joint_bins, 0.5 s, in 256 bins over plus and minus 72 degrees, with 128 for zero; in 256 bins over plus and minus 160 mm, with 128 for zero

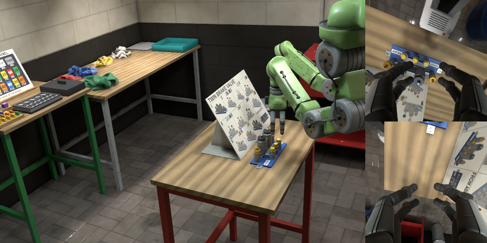R joints 26 -19 63 72 111 158 71, 420 -363 128, 0 0 -100, 97 25 0, 32, tips 18 -24 146, 18 24 146, -18 24 147, -18 -24 146. L joints -42 -25 72 72 105 165 76, 350 -45 152, 0 0 -100, -33 94 0, 53, tips 18 34 147, 18 -34 147, -18 -35 147, -18 35 147. Torso joints 805. Base. Camera -116 1402 882, 49 -77 -41, -86 -50 -9

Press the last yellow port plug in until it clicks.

done
